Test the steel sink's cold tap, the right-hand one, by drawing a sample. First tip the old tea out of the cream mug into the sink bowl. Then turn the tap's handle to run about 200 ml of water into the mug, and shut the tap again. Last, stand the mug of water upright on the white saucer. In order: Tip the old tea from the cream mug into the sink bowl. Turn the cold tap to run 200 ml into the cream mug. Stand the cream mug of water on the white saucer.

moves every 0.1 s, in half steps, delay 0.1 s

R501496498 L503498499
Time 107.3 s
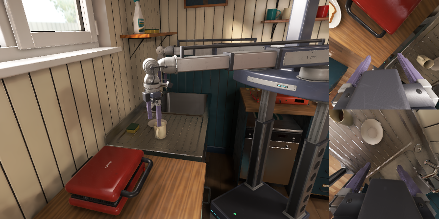C522 R493596612500600500451500587080e516533603 L485596445500600500451500587080e509533450

R502496487 L516498498
R501496470499500502494 L536498498
R502496448 L564498495
R502496429499500504495 L588498495
R502496415498498506500 L608498494
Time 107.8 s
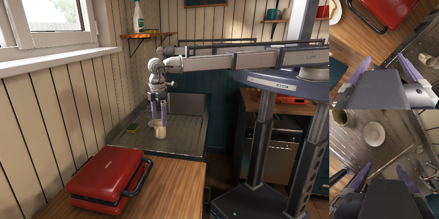C522 R492596606499600499451500587070e517533599 L492596445500600500451500587080e515533449

R503496403497498505495 L618498493
R501496395497498505500 L624498495
R501496392497500505496 L626498496
R499496391496500507500 L626498496
R500496393497500505495 L625498493
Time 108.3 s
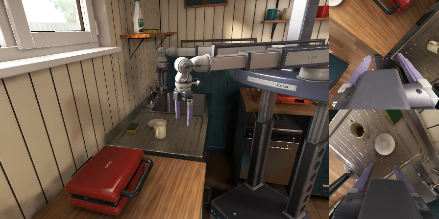C522 R492596583495600498450500587060e520533581 L520596444500600500451500587080e542533449

R500496393497498505500 L624498495
R500496393497498505495 L624498495
R500496393496498507500 L624498495
R501496395496500507495 L623498494
R500496393497500505500 L624498495
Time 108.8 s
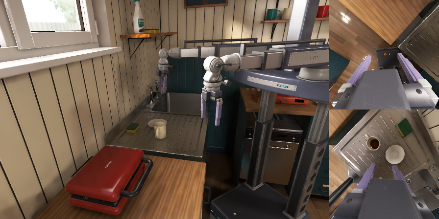C522 R492595557491599495449500586046e523533562 L550596443500600500451500587080e571533450

R499496395497498505497 L623498494
R500496401497498505500 L619498496
R501496413497498505500 L607498495
R501496428 L590498496
R499496444498500503500 L570498497
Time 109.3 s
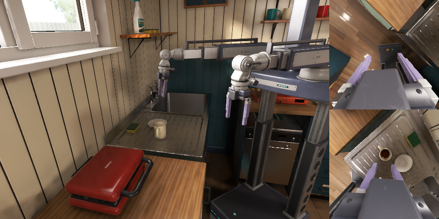C522 R492595535487599493448499586042e525533543 L577596441500600500451500587080e598533450

R500498464 L544498499
R500498483497500501497
R501498496498500499497
hold
hold
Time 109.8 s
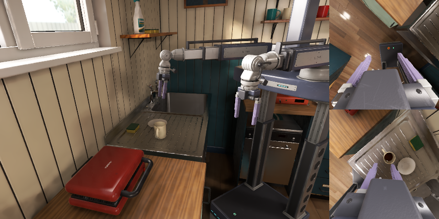C522 R491595528486599491448500586039e525533537 L584596441500600500451500587080e608533451

hold
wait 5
L503500499
R502506501e502508501 L503506499e501508498
R502516501e502518501 L501518498e501518498
R500532500e502534501 L500532500e500534500
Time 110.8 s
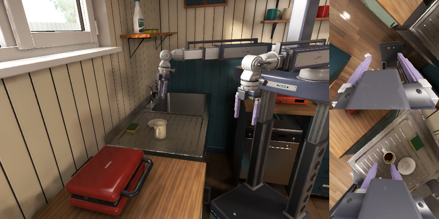C522 R492596528486599492448500586039e525533537 L585596441500600500451500587080e608533451

R500544500e501542498 L500544500e500542500
R501556498e498550499 L500556500e500550500
R501562498e499552497 L501562498e501552498
R501562498e497552498 L501562498e501552498
R500562500e498550499 L500564500e500550500
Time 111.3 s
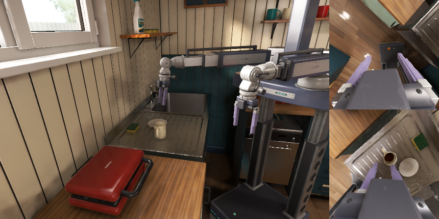C522 R491606528487599492448500586039e525543537 L584607441500600500451500587080e607543451

R502560501e500550500 L500562500e500550500
R500562500e500550500 L500564500e500550500
R500560500e500550500 L503562499e501550498
R501562498e500550500 L502564501e501550498
R501560498e503550499 L500562500e500550500
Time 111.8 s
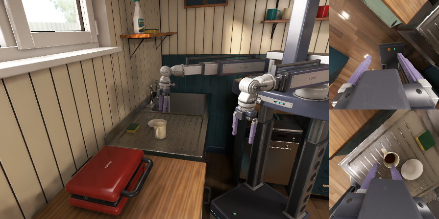C522 R491619528487599492448500586039e524556537 L584620441500600500451500587080e607556451

R501562498e501550498 L500562500e500550500
R500562500e500550500 L501564498e501550498
R502562501e500550500 L501564498e501550498
R502560501e502550501 L500562500e501550498
R500552500e504550501 L500554500e500550500
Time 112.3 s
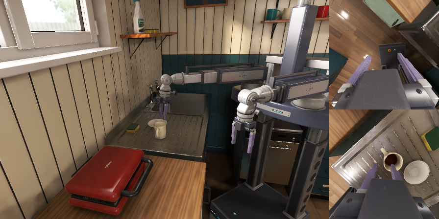C522 R492632528487599492448500586039e524568537 L584632441500600500451500587080e608568451

R500540500e506544502 L500542500e500544500
R500524500e504526501 L501524498e501526498
hold
hold
R501496498
hold
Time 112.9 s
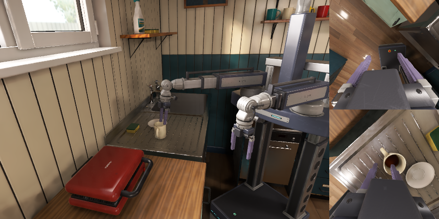C522 R491638528486599492448500586039e525577538 L584639441500600500451500587080e607577451

hold
R500500500 L500500500
R500510500e502512501 L502510501e500512500
R502526501e502528501 L502526501e500528500
R502542501e503542499 L500542500e500542500
R500544500e503546499 L500546500e500546500
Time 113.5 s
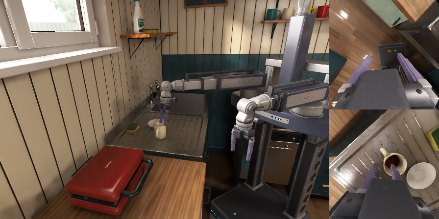C522 R492641528486599492448500586039e525579537 L585642441500600500451500587080e608579451

R500536500e501538498 L500536500e500538500
hold
hold
R501496498
hold
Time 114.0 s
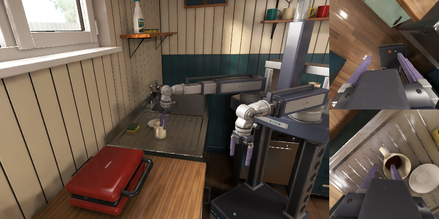C522 R492647528486599492448500586039e525586538 L584648441500600500451500587080e608586451

hold
R500498500500500500461
hold
hold
hold
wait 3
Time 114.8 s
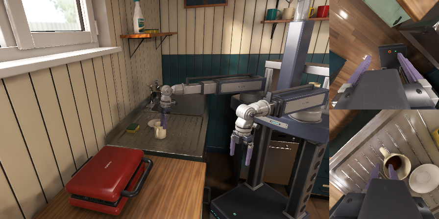C522 R491647528486599492448500586021e525585537 L584648441500600500451500587080e608585451

hold
hold
hold
hold
hold
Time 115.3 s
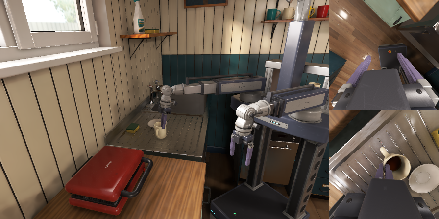C522 R491647528486599492448500586006e525585537 L584648441500600500451500587080e608585451

hold
R501486498e503488499 L501488498e501488498
R501470498e503472499 L501470498e501472498
R500452500e503456499 L501452498e501456498
R502446501e503450499 L502448501e500450500
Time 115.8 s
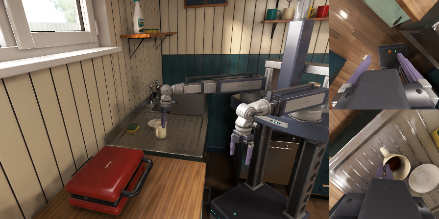C522 R491645528487599491448501586006e525583537 L584646441500600500451500587080e608583451

R502450501e504456501 L500454500e500456500
R502466501e504472501 L500470500e500472500
R500484500e503488499 Le500488500
R501496498502500501500e503500499
hold
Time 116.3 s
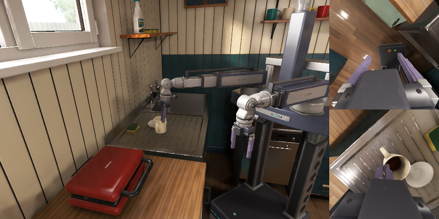C522 R491637528486599491448501586005e525575538 L584637441500600500451500587080e607575451

hold
R502496501
R502496504
R504496515501502503500
R507496529501504503500
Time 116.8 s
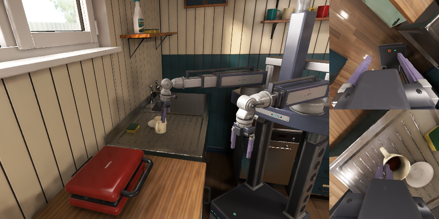C522 R492637528486599492448500586005e525575538 L584638441500600500451500587080e607575451

R512496547502506501500
R516496559500510500500
R519496576500514500500
R523496591500516500500
R527496606502518501500
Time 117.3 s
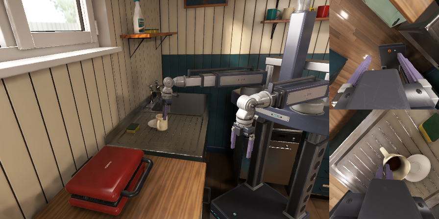C522 R494637540485599492454500589005e529575547 L584638441500600500451500587080e607575451

R529496614503518499500
R530496617503520499500
R530496617503520499500
R531496615502520501500
R532496616502520501500
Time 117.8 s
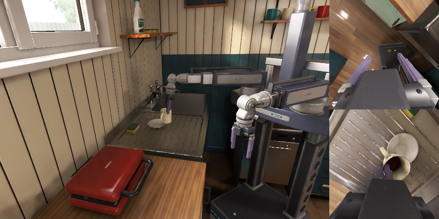C522 R501637566484599495468500595005e536575567 L584638441500600500451500587080e607575451

R531496618502520501500
R530496617503520499500
R528496616503520499500
R531496615501520498500
R531496615500520500500
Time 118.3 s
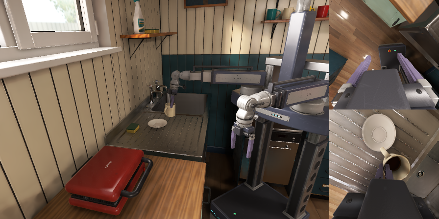C522 R508637594483599498484500599005e542575588 L584638441500600500451500587080e607575451

R531496618502520501500
R530496617502522501500
R531496615503520499500
R530496617501520498500
R529496614503520499500
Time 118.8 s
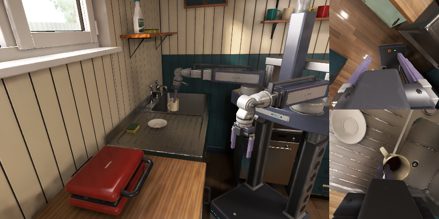C522 R515637622483598500501500600005e548575609 L584638441500600500451500587080e607575451

R530496617502520501500
R530496612502520501500
R528496608500520500500
R526496597501518498500
R522496582501514498500
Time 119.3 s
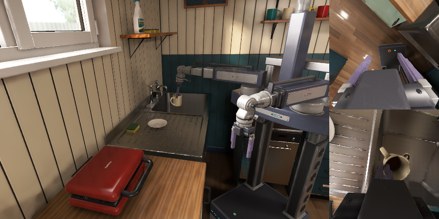C522 R522637650483598503518500598005e552575631 L584637441500600500451500587080e607575451

R519496568503512499500
R514496551503510499500
R511496534
R507496519
hold
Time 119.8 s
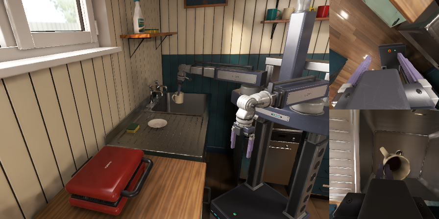C522 R526637665484599505527500596005e554575644 L584637441500600500451500587080e607575451

hold
hold
R501496496500502500500
R501500496 L501504498
R501508498e500514500 L501512498e501514498
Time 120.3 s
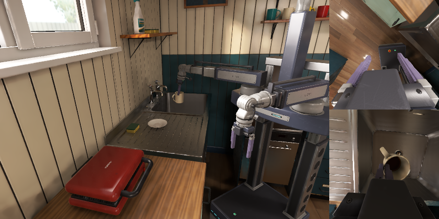C522 R526637667484599505527500596005e554575645 L584637441500600500451500587080e607575451

R501520498e500524500 L501524498e501524498
R501530498e500534500 L501534498e501534498
R499538497e500542500 L501542498e501542498
R501546498e498546499 L501550498e501546498
R501554498e497550501 L499558497e501550498
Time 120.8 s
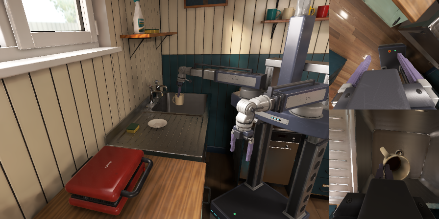C522 R526643666484599505528500596005e554581645 L584643441500600500451500587080e608581451

R501558498e497550501 L499562497e501550498
R501558498e497550501 L501562498e501550498
R501558498e498550499 L501564498e503550499
R501558498e500550500 L501562498e501550498
R501560498e498550499 L501564498e501550498
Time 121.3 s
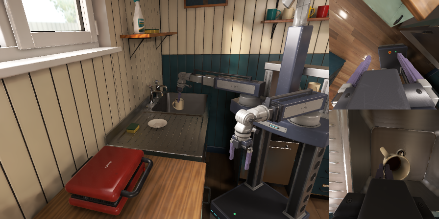C522 R526655666485599504528500596005e553593645 L584656441500600500451500587080e608593451

R501558498e498550499 L501564498e501550498
R501558498e498550499 L501562498e501550498
R501558498e500550500 L499564497e501550498
R501558498e500550500 L499564497e501550498
R501560498e500550500 L501564498e501550498
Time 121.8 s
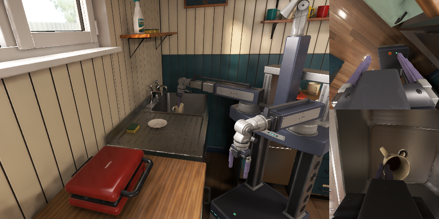C522 R526668667485599504528500596005e553606645 L584668441500600500451500587080e608606451

R499558497e498550499 L501564498e503550499
R501558498e498550499 L501564498e501550498
R501558498e500550500 L501564498e501550498
R501558498e500550500 L501562498e501550498
R501556498e500550500 L501562498e501550498
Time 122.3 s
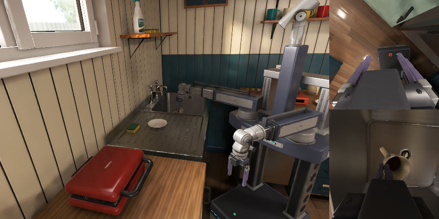C522 R526680667485599504528500596005e553618645 L584681441500600500451500587080e607618451

R501558498e498550499 L499564497e500550500
R501560498e498550499 L499564497e500550500
R501558498e498550499 L501564498e500550500
R499558497e500550500 L501562498e503550499
R501556498e501550498 L501562498e501550498
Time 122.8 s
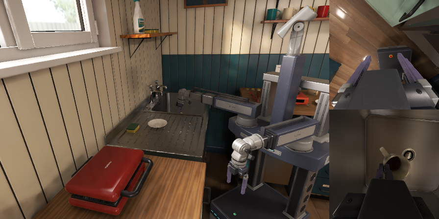C522 R526693666485599504528500596005e553631645 L584693441500600500451500587080e607631451

R501556498e500550500 L501562498e500550500
R501556498e500550500 L501560498e500550500
R501552498e501550498 L501558498e500550500
R501544498e504550498 L501550498e500550500
R501534498e504540498 L501538498e500540500
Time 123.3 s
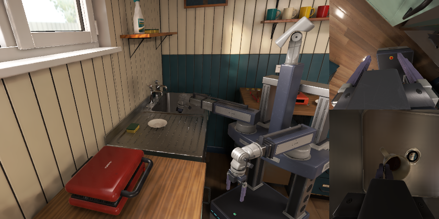C522 R526705666484599504528500596005e553643645 L585706441500600500451500587080e608643451

R501520498e501526498 L501526498e500526500
R501508498e498512499 Le500512500
hold
hold
R498494499
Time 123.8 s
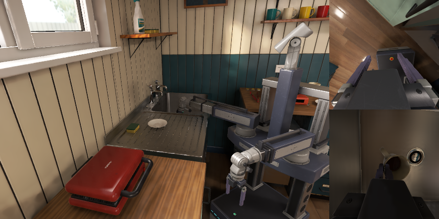C522 R526711666484599505528500596005e554649645 L585711441500600500451500587080e608649451

R497496498493502503500 L498500499
R495494497485506504500
R494492498476510508500
R492488502472512510500
R492482504468514512500
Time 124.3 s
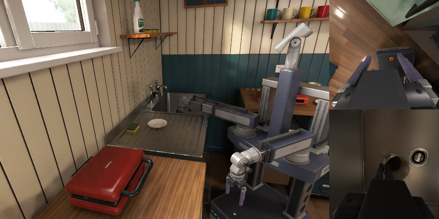C522 R525711666481598496531509595005e554649649 L584711441500600500451500587080e607649451

R492476504465516512500
R494470505464516514500
R493466507465516515500
R494460508467516516500
R496456509466516518500
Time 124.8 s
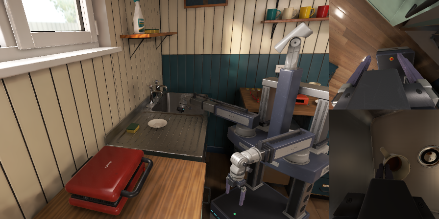C522 R523706668468590471539540583005e558649665 L584711441500600500451500587080e607649451

R499450512466516518500 L501500498
R498446513467516521500
R500442514467516521500
R502436516468516522500
R502432516468516522500
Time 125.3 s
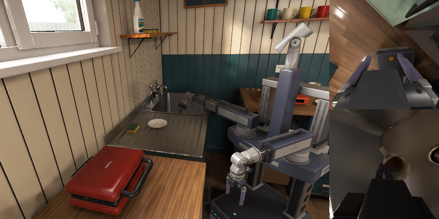C522 R523695671450573454540567562005e567649678 L584711441500600500451500587080e607649451

R503430517470516523500
R506428516470514523500
R509426516472512524500
R509426516473512523500
R510426514474510524500
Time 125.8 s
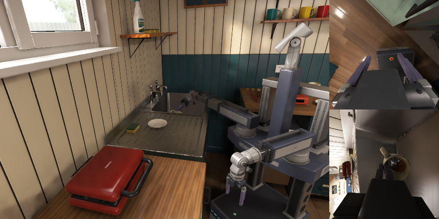C522 R524679675432548445531587538005e577649686 L584711441500600500451500587080e607649451

R510424514474508524500
R513420513473506525500
R514418515473504525500
R514418515473504525500
R514418515473502525500
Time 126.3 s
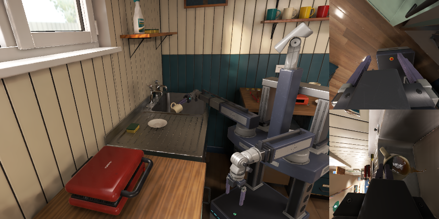C522 R526663679421521442515598516005e585649692 L584711441500600500451500587080e607649451

R515416513475500526500
R517416514475500526500
R517414514475500526500
R517416514473500525500
R515420513474500524500
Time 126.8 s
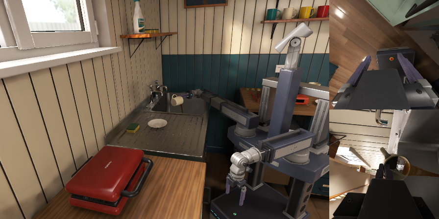C522 R530644683419492441494600495005e589649696 L584711441500600500451500587080e607649451

R514430512478500521500
R510444510483500518500
R507464504490500510500
hold
R501490498499500502500
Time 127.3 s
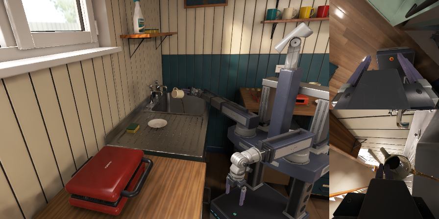C522 R533631686422471444479596479005e590649697 L584711441500600500451500587080e607649451

R501492498499500502500
hold
R501494496
R501494496499500502500
hold
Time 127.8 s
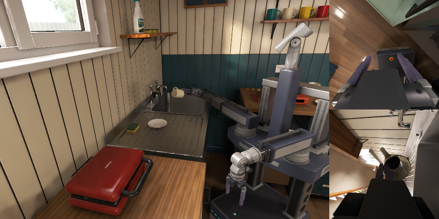C522 R533631686423470444478595479005e590649697 L584711441500600500451500587080e607649451

R499494497
hold
hold
R496508495502500497500
R492526494508500491500
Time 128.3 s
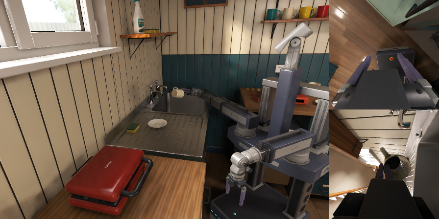C522 R533631686423470444479595479005e590649697 L584711441500600500451500587080e607649451

R486548493516500484500
R483562493522498479500
R480574494526498476500
R479582495530498474500
R481584497530498474500
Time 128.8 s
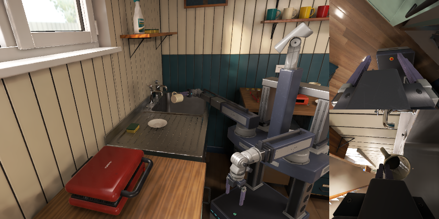C522 R530643685420490441493599492005e588649698 L584711441500600500451500587080e607649451

R481584499528496473500
R483582500528494473500
R483580503530492474500
R487578505531490475500
R488576507530490477500
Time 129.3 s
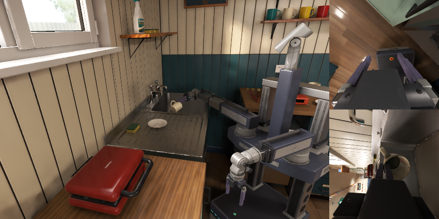C522 R525664685424523439516597517005e582649700 L584712441500600500451500587080e607649451

R489574509530488477500
R491570513530488477500
R493566517530486477500
R493562517531484480500
R491558520531482480500
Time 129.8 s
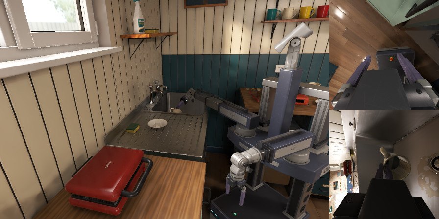C522 R523682689438553442531585543005e572649702 L584712441500600500451500587080e607649451

R489554524530480481500
R486550527531478482500
R486546532532478485500
R485542533531478487500
R483538536531476487500
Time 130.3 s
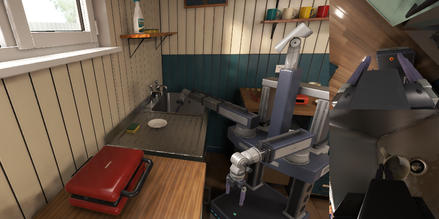C522 R520696695456575450533565568005e559649704 L584712441500600500451500587080e607649451

R481532538531474490500
R479530541531474490500
R480526544532474492500
R476524546532474492500
R474520550532474495500
